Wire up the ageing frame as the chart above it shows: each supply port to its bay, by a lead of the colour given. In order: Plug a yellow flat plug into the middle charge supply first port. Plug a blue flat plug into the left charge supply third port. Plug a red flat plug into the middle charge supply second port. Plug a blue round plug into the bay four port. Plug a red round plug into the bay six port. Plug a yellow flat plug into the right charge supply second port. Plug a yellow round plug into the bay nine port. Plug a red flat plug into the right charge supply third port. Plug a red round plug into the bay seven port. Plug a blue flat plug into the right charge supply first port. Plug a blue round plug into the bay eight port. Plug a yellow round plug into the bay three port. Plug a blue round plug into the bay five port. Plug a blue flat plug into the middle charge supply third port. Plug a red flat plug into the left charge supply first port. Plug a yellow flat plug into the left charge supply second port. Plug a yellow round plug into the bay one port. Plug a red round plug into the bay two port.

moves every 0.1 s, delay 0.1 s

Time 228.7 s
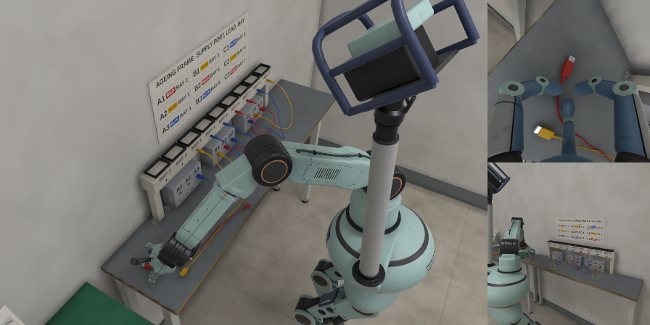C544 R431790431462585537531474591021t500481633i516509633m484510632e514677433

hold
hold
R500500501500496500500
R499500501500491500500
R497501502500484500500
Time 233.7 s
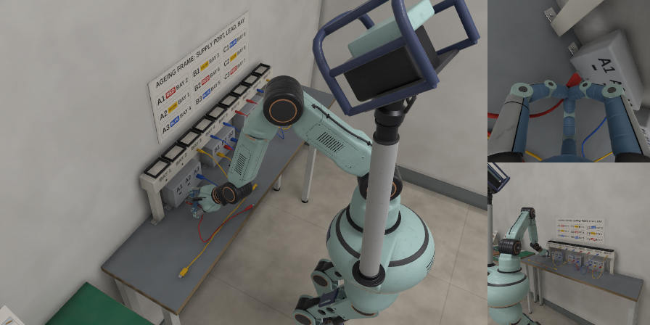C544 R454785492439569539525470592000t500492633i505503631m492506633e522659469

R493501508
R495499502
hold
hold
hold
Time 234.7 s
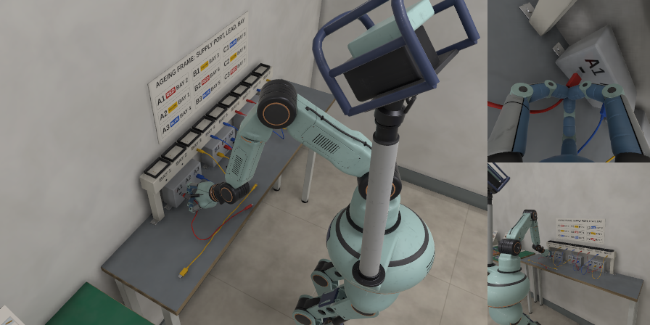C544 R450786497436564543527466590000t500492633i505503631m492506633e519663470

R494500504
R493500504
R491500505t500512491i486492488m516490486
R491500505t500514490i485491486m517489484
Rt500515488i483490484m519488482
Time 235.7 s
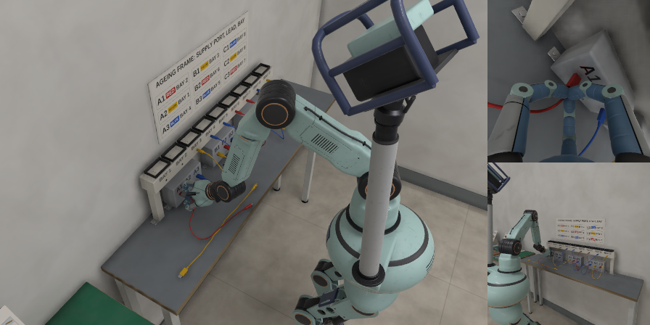C544 R447786499436564543528466590000t500492633i505503632m492506633e519664471

Rt500515488
Rm519487481
hold
Rt500509492i489493489m513491487
Rt500498498i501500497m501498495
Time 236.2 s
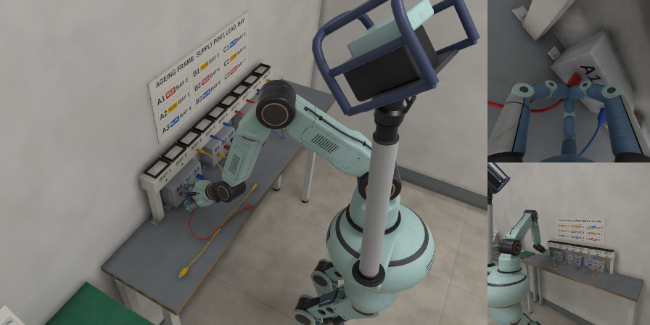C544 R447786499436564543528466590000t500492633i505503632m492506634e519664471

R501500499t500490501i510505501m493503499
Rt500488501i512506501m491504499
Rt500490500i510506502
Rt500496499i505503501
Rt500500499
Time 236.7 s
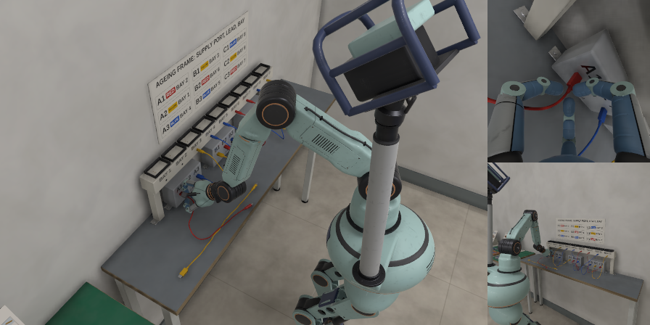C544 R448786498436564543527466590019t500481633i515508632m485509632e519664471

hold
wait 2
R501499499
R503497498
R506495497
R508493495500499500500
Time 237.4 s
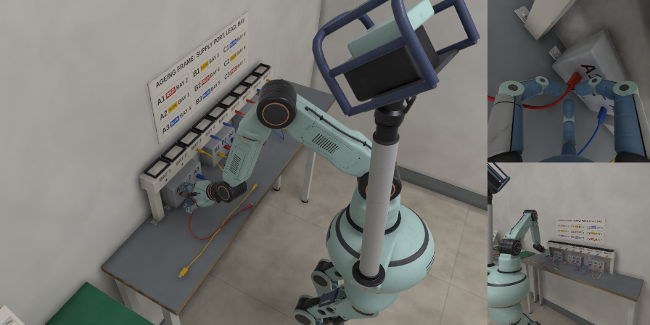C544 R449785498436564543527466590022t500481632i516509633m484510632e520662470

R511491488500496500500
R514490481499491498500
R514493474499483497500
R512497469499476495500
R511501466499472494500
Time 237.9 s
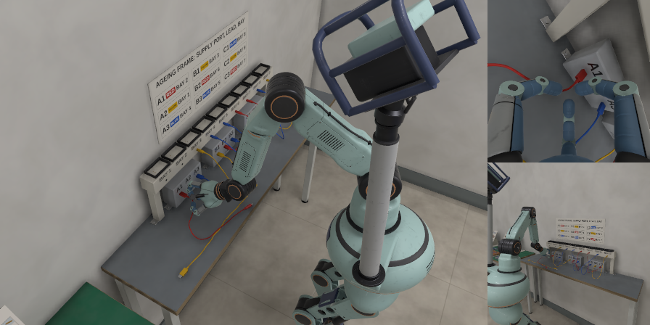C544 R455781487431566529508467594022t500481632i516509633m484510632e526655470

R510502465499470494500
R510502464500469494500
R510501463501469494500
R509501463501469494500
R508501463502469494500
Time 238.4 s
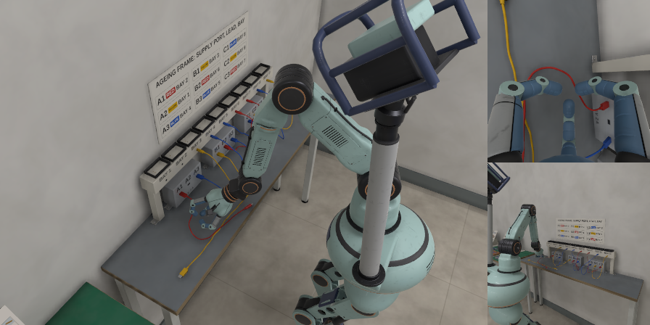C544 R460781469432573495459468585022t500481632i516509633m483510632e529652471

R508502464503469494500
R509502463503469495500
R509502463503469495500
R508502463504470495500
R503504466504472496500
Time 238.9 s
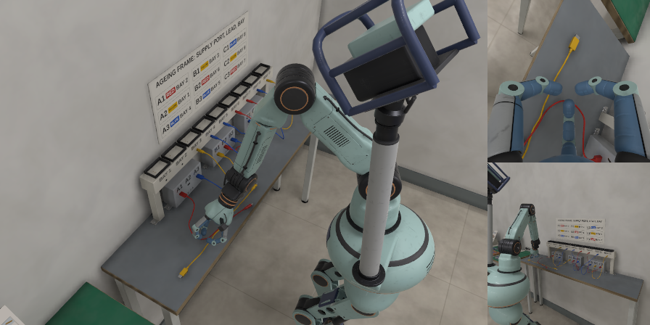C544 R465782445455581463414471542022t500481632i516509633m483510632e529651468

R497506471504475497500
R484510483503482498500
R473514496502489499500
R473514503
R480509504
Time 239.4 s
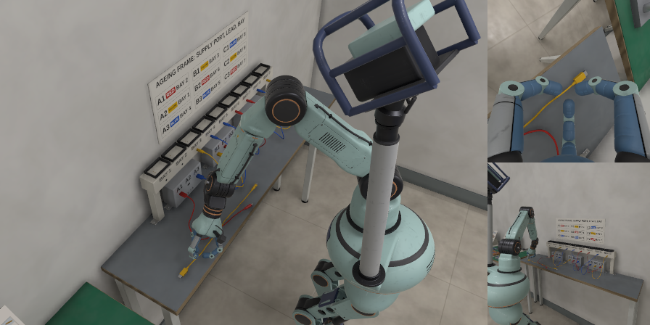C544 R459787435473585455404474509022t500481632i516509633m483510632e521660465

R490504502
R497501501
hold
R500500500
R499501498
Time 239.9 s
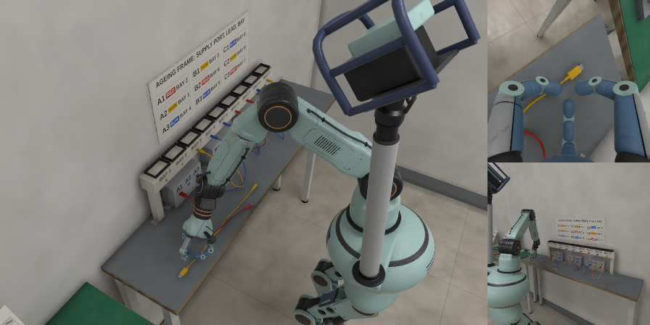C544 R455789436472585455404473509022t500481632i516509633m483510632e519662466

R494508490500501500500
R489515484
R490518487500501500500
R495517493
R498512497
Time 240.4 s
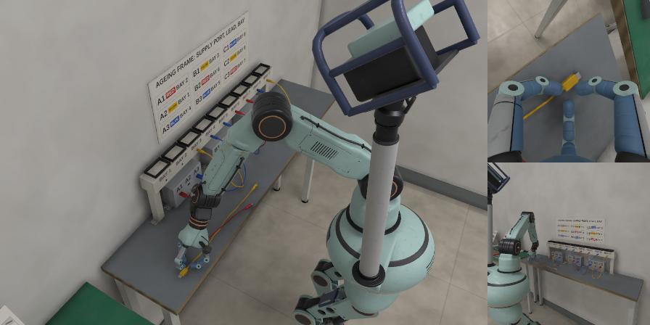C544 R451796431472585455404474510022t500481632i516509633m483510632e515668462

R500507499t500505500i496497500m504498500
R500505500
R500504501t500505500i495497500m504498500
R499504501t500504500i495498499m504497500
R499505500t500504501i495498500m504497501
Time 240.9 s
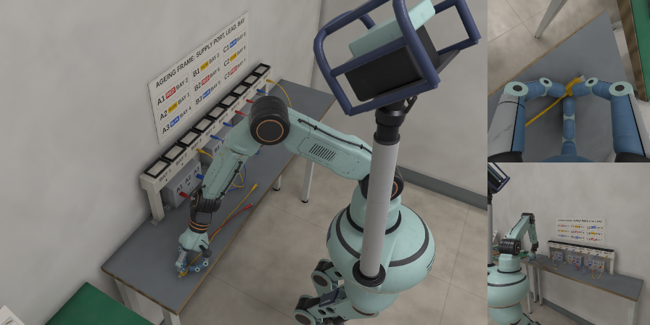C544 R451798431472585455404474510011t500487632i511506633m488508632e514670462

Ri496498500
R498503500t500504500i496498500m500499500
R498500500t500502498i496497497m504497497
R498497500t500503497i495497496m504496496
R499493500t500504497i495497496m506496496
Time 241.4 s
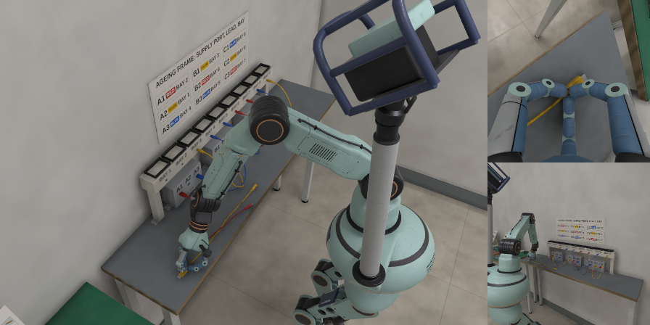C544 R451798431472585455404474510004t500489632i507504632m490506632e514670462

R500490500
R501489500t500504498i497498498m505497497
R500489500i496498498m506496496
R500492500t500505497
Ri495497497m507495495
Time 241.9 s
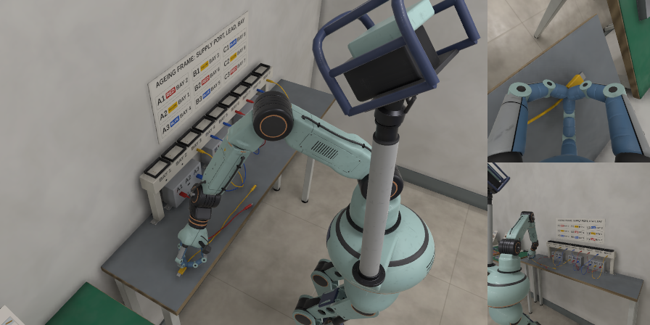C544 R451793431472585455404473510001t500490632i505503630m492506632e516666462

Rt500506496i494497496m508495494
Rt500507496i493496495m509494493
R500499500
R505493500t500508495i492495494m510493492
R512485500i491495493m511493491
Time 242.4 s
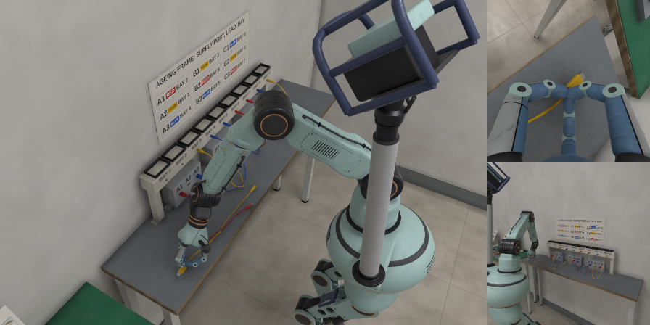C544 R452792431472585455404473510001t500491632i505503630m492506632e517665462

R519475501500501500500t500509494m512492491
R523467505499504501500i490494492m513492490
R522464516496510502500t500510493i489494491m513491489
R516468528494517503500t500511492i488493490m514491488
R509473537493523505500m515490487
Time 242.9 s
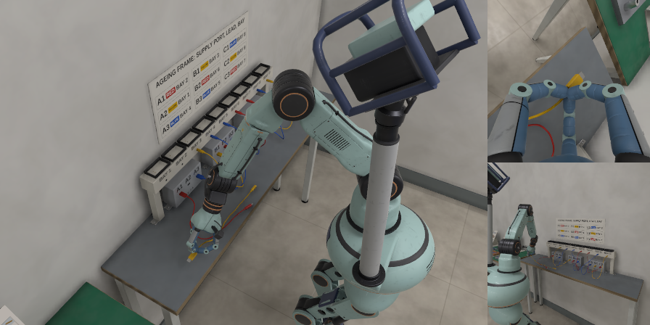C544 R461775438462581456408471526000t500491632i505503631m492506633e531649466

R505477544493527506500t500512491i487492489
R503484545494528506500i486492488m516490486
R502488546496529506500t500513490m517489485
R501495546497529505500i485491487m517489484
R501501546498530504500t500514489i485491486m518489483
